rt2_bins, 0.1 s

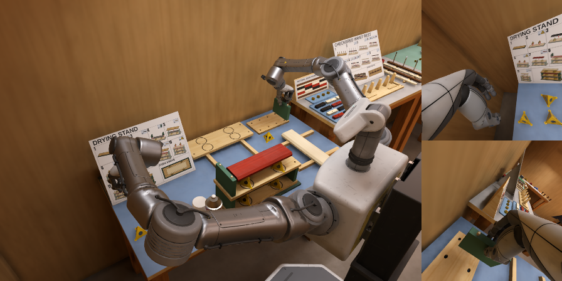R 688 -576 134, 1 -1 -100, -20 -98 0, 12, tips 16 36 134, 25 64 136, 6 64 135, -11 46 61. L 598 470 283, 0 0 -100, -88 -48 0, 39, tips 14 -23 134, 26 -78 135, 7 -79 135, -10 -43 71. Base. Camera -141 785 1085, 57 -54 -62, -70 -72 -1

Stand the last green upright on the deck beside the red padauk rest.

0 114 144 135 127 128 127 254 128 128 128 128 128 128 128 128 128 128 128 128 128 128 128 128 128 128 159 128 128 128 128 128 128 128 128 128 128 128 128 128 128 128
